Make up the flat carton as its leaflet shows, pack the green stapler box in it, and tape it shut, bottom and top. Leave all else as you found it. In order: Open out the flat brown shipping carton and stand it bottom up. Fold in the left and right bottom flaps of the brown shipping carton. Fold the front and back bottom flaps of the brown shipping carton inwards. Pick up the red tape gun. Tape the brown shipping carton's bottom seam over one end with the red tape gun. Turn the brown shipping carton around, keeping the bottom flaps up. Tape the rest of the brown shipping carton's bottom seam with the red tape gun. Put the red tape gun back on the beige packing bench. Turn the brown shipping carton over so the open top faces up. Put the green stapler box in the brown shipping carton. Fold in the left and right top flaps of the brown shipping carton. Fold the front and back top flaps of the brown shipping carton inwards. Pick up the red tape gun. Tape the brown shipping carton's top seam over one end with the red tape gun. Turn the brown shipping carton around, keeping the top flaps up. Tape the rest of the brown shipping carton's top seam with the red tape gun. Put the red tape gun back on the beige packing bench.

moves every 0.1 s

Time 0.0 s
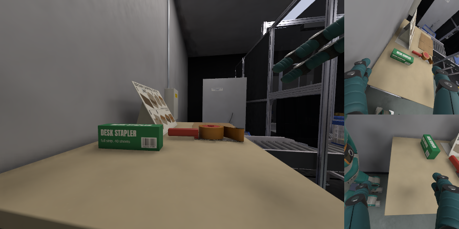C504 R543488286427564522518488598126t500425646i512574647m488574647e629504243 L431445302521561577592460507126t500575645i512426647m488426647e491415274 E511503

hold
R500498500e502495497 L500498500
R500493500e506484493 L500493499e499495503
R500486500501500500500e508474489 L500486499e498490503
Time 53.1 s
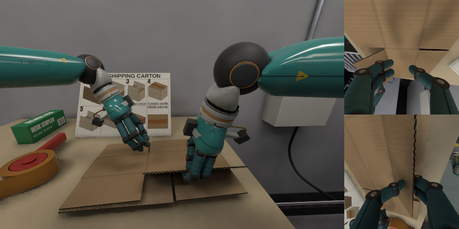C521 R510557312474594522505524403000t500500641i512513645m488516645e594498274 L478552334555584495496509599030t500523646i512476647m488477647e407497275 E500520

R526503500499501500500 L509500486t500495500i500505500m500506500
R526504500e520494490 L511500485t500495500i500505500m500506500
R525503501500501500500 L511500487t500495500i500505500m500506500
R516502500 L508501492t500495500i500505500m500506500
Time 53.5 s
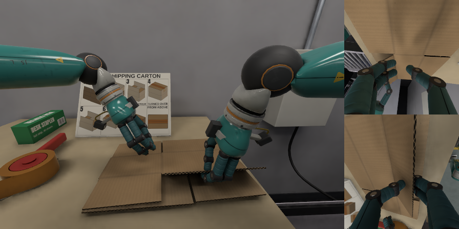C521 R520558312475594523504525403000t500500641i512513645m488517645e603496269 L483552328554584495496509599018t500517646i512481647m488484647e405497274 E500520

Lt500495500i500505500m500506500
Lt500495500i500506500m500506500
R499501500 Lt500495500i500506500m500506500
Lt500495500i500506500m500506500
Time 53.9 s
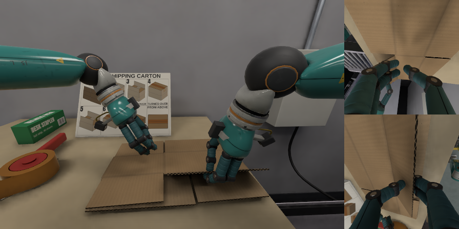C521 R521558312475594523504524403000t500500641i512513645m488516645e604496269 L483552328555584494496509599005t500512646i512487647m488491647e405497274 E500520

Lt500495500i500506500m500506500
R500501500 Lt500495500i500506500
R500502500 Lt500496500i500506500
Lt500495498i500504498m500505498
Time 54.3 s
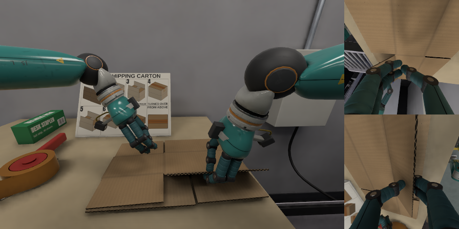C521 R521558312475594523504524403000t500500641i512513645m488516645e604496269 L483552328555584494496510599000t500506646i512494647m488495647e405497274 E500520

Rt500514492 Lt500486493i500511495m500512494
Lt500481490i500514493m500515492
Lt500477486i500518491m500518490
L496505491t500479487i500516491
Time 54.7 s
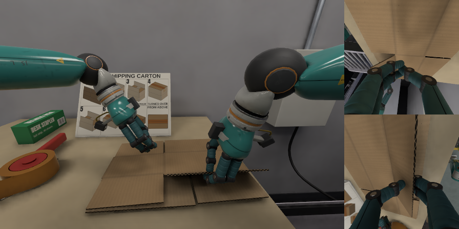C521 R521558312475594523504524403000t500500641i512513645m488516645e604496269 L483552328555584494496509599000t500501643i512498645m488498646e405497274 E500520

L489514475502500501500t500484490i500513493m500514492
R500500500 L486516467507498504500t500485491i500512494m500513493e468507478
L488510469514495509500m500514493
L493503473519494512500t500484490i500513493m500514492
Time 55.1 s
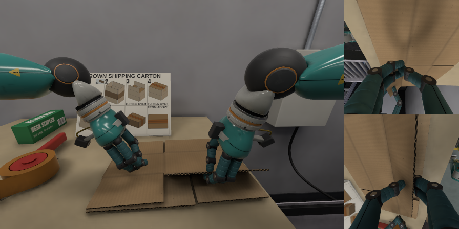C521 R521558312475594523504524403000t500500641i512513645m488516645e604496269 L478557316546588509491494599000t500501643i512498645m488498646e394499266 E500520

L497502474520493514500t500485491i500512494m500514493
L507504475520493514500
L522505476520494513500
L537506477519494511500
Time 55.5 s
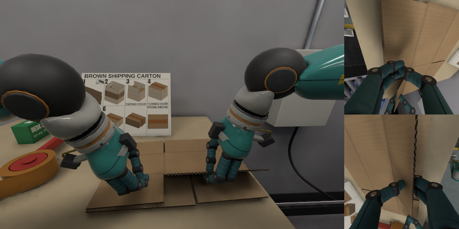C521 R521558312475594523504524403000t500500641i512513645m488516645e604496269 L483559305526588539486464592000t500501643i512498645m488498646e393500265 E500520

L546506480517494510500m500513493
L538504486512495508500
L519502494506498504500
hold
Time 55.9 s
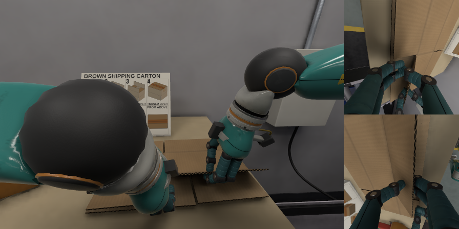C521 R521558312475594523504524403000t500500641i512513645m488516645e603496269 L495560301516584552486449585000t500501643i512498645m488498646e411510271 E500520

hold
L500500500500500500500
hold
Rt500514493m500484493
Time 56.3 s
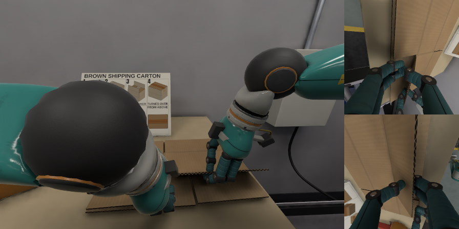C521 R521558312475594523504524403000t500500642i512513645m488517645e604496269 L495560301516584553486449585000t500501643i512498645m488498646e411510271 E500520

hold
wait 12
L507506507
L513512513
L515516514
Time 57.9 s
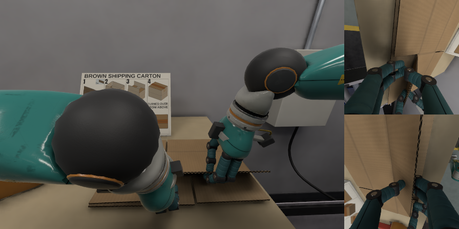C521 R521558313475594523504524403000t500500642i512513646m488516645e604496269 L497563304516584552485449585000t500501643i512498645m488498646e414511272 E500520

L512517512
L506516507
Ri500480491 L502513502
L500510501e501501500
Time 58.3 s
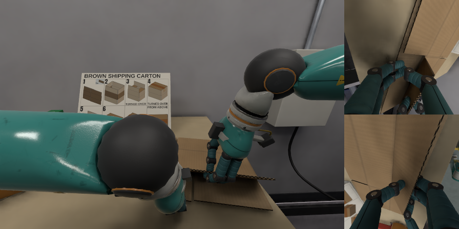C521 R521559313475594523503524403000t500499642i512514646m488514645e604496269 L501569306516583553485449585000t500501643i512498645m488498646e418514271 E500520

R499497498 L500508501
R498488499
R497478499 Lm500514492
R494466499 Lt500484490i500512494m500515492
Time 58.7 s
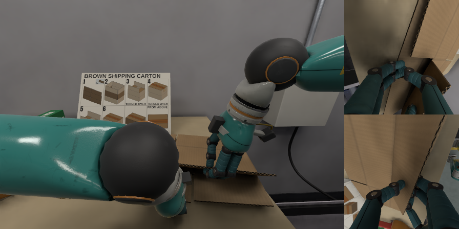C521 R521554313475594523504524403000t500499642i512514646m488514645e604494270 L501570307516583553485449585000t500501643i512499644m488498646e418514271 E500520

R490460499
R485458499 Lt500483490
R481459499
R477461498499500500500
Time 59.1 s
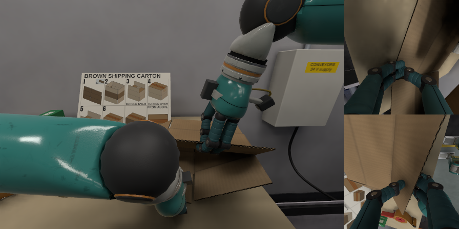C521 R515537312475594523504525403000t500499642i512514646m488515645e600486274 L501570306516584552486449585000t500501643i512499644m488498646e418514271 E500520

R473464498 Lt500484490
R468467499
R465471499e470482515
R462476499 Lt500483490
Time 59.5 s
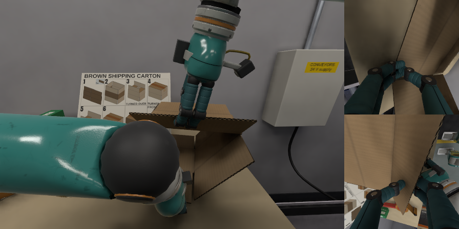C521 R502523312476594522504524403000t500499642i512515646m488515645e588479281 L501570307516584553486449585000t500501643i512499644m488498646e418514272 E500520

R460480499
R458485498
R459490498 Lt500484490
R470495499
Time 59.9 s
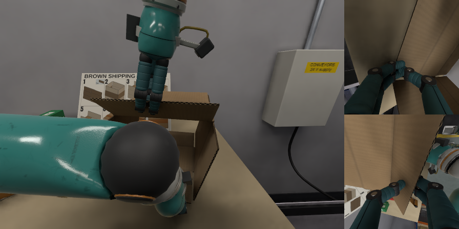C521 R485517311476594522504524403000t500499642i512515646m488515645e572475286 L501570307516584553486449585000t500501643i512499644m488498646e418514271 E500520

Lt500483490
R513502501 Lt500483489i500512494m500515492
R533506501
R542510501
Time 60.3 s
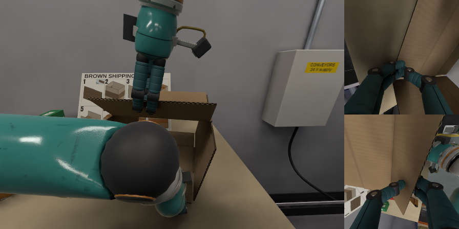C521 R488518311476594522504524403000t500500642i512515646m488515645e575475285 L501570307516584553486449585000t500501643i512499644m488498646e418514271 E500520

R542514501 L499502501t500482489
R540519502 L499498501i500513493m500516491
R536522502 L499495500
R523515501 L500495500t500484490i500512494m500515492
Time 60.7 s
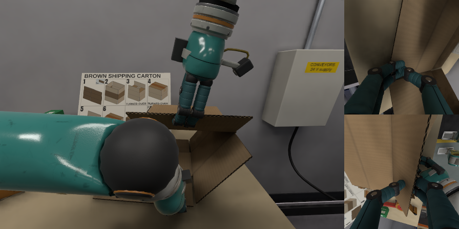C521 R505525312475594522504524403000t500500642i512513646m488515645e591480279 L501569307516584552486449585000t500501643i512499644m488498645e418513272 E500520

hold
R500501500
Lm500514492
hold
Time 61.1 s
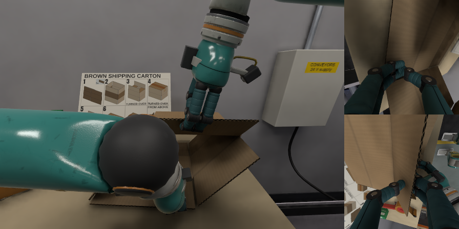C521 R507527312475594522504524403000t500499642i512513646m488515645e593481278 L501569307516584552486449585000t500501643i512498645m488498645e418513272 E500520

L500500500
hold
hold
hold
hold
hold
hold
hold
Lm500515492
hold
hold
Lm500514492
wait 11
L478498500502503499500
Rt500513493i500480490 L455497500505505497500
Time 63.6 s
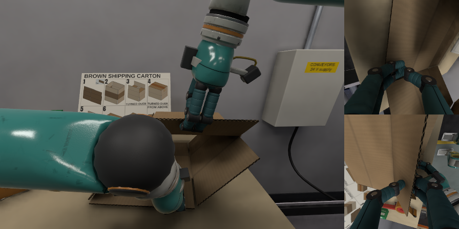C521 R507527312475594522504524403000t500499642i512513646m488515645e592481278 L498568307517583553487449585000t500501643i512498645m488499645e414512271 E500520

L444500499506503497500e440489476
L450503498505501497500e450490475
R499498500 L470507499e471496482
R495495501500502500500 L490509500e491502491
